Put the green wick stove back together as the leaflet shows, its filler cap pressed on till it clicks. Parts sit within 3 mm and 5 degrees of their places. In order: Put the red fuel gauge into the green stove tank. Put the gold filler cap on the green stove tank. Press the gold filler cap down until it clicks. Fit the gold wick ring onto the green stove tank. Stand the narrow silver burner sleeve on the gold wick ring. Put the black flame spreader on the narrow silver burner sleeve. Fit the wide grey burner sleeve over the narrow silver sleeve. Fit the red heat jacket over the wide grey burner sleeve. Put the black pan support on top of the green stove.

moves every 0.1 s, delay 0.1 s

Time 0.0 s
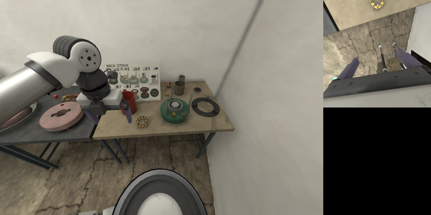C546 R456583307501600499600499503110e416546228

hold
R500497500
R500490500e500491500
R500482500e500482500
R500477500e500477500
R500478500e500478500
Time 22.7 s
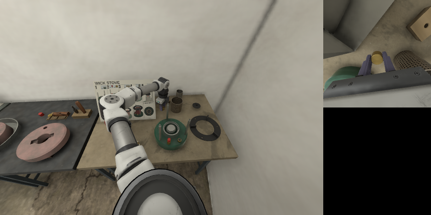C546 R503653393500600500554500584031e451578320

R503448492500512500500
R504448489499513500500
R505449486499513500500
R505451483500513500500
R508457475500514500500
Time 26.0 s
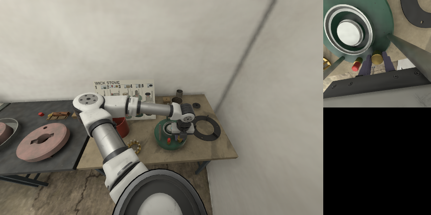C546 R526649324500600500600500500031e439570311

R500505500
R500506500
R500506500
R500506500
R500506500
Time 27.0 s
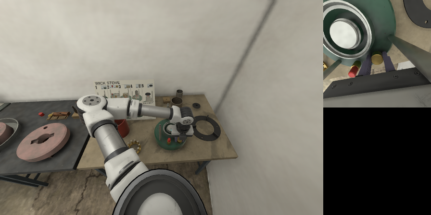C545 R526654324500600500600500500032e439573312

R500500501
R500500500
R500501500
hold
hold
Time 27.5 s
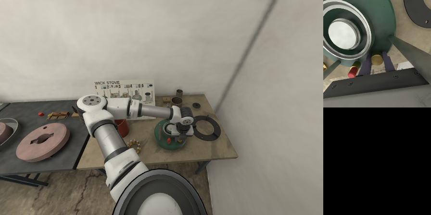C546 R526654324500600500600500500031e439573312

hold
R500501500500500500510
R500501500500500500509
hold
hold
R499500500
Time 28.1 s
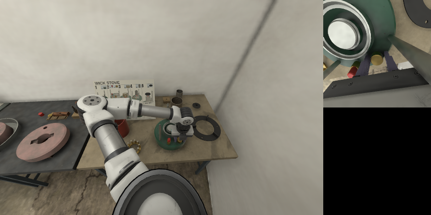C546 R526654324500600500600500500041e439573312

R499495500
R500489500
R500485500
R500484500
R500489500
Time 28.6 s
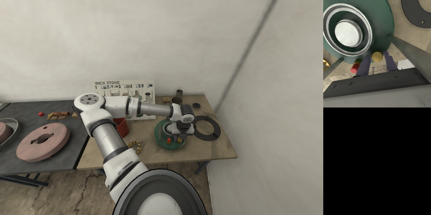C546 R526649324500600500600500500040e439570311

hold
hold
R500501500500501500468
hold
R500500500500500500500
hold
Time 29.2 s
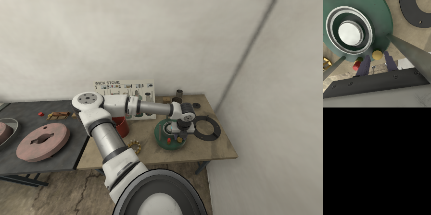C546 R526648324500600500600500500038e439569310

hold
hold
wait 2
R500501500
R500503500
R500505500
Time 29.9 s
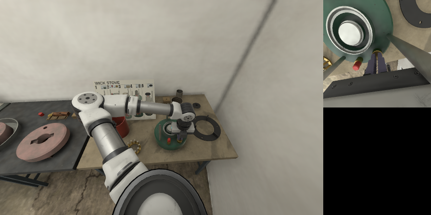C546 R526648324500600500600500500006e439569311

R500505500
R500505500
R500507500
R500509500
R500511500
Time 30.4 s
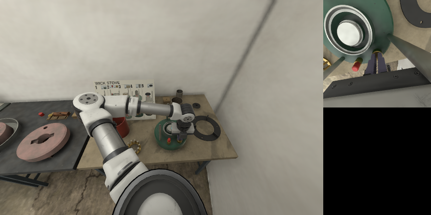C545 R526649324500600500600500500006e439570311

R500512500
R500514500
R500516500
R500518500
R500501501
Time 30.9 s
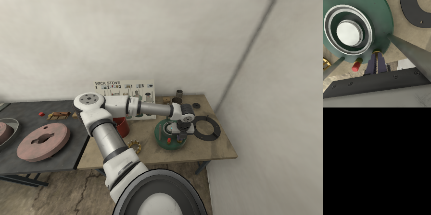C545 R527649325500600500600500500006e439570312

hold
hold
hold
hold
hold
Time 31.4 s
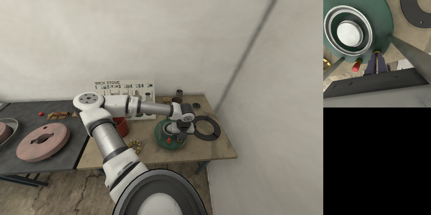C546 R526649324500600500600500500006e439569311

R500499499
R500497499500500500534
hold
hold
hold
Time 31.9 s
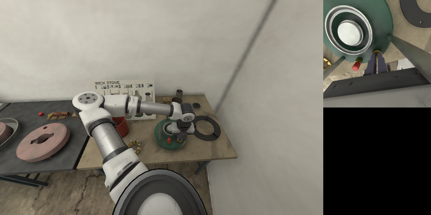C546 R526648324500600500600500500011e439569311

hold
hold
R500501500
R500506500
R500512500
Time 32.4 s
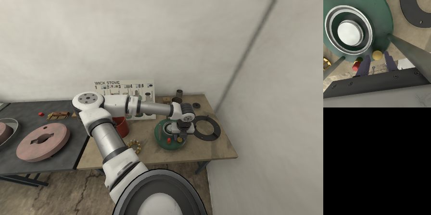C546 R526649324500600500600500500040e439569311

R500512500
R500509500
hold
hold
R500500500500500500460
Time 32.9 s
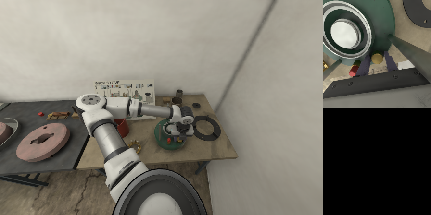C546 R526653324500600500600500500040e439571311

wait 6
R500499500
hold
R500498500
hold
hold
hold
hold
R500500500
hold
hold
hold
R500500500500500500510
R500499500500500500509
hold
hold
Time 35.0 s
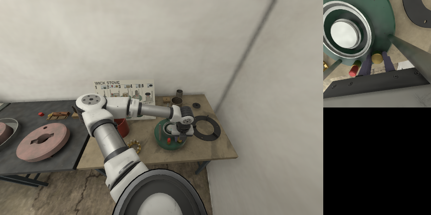C546 R526653324500600500600500500031e439571311

hold
hold
hold
hold
R500488500
R500475500500500500540
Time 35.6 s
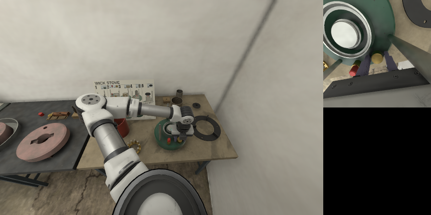C546 R526652324500600500600500500040e439571311

R499462500500500500540
R500453500500500500540
R500448500500500500540
R498448500500500500540
R491450499500499500539
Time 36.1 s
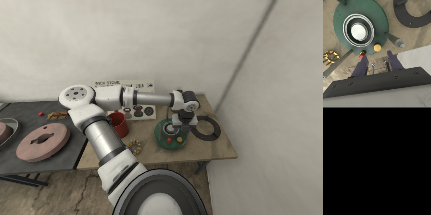C546 R526629324500600500600500500064e438560307

R482454499
R469465498499498500500
R457478496499497500500
R449490495500496500500
R447497495500496501500
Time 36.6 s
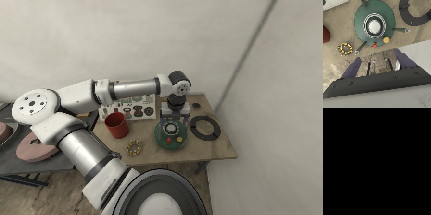C546 R511611322500600500600500503096e428553293

R447500496500495501500
R447500496500495500500
R446501495499495500500
R447504495499495501500
R450513495500496501500
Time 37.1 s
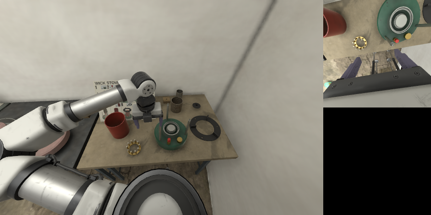C546 R483611320501600500599499512096e413561266

R455523496500496501500
R464535497
R474544498500498501500
R481549498
R483549498
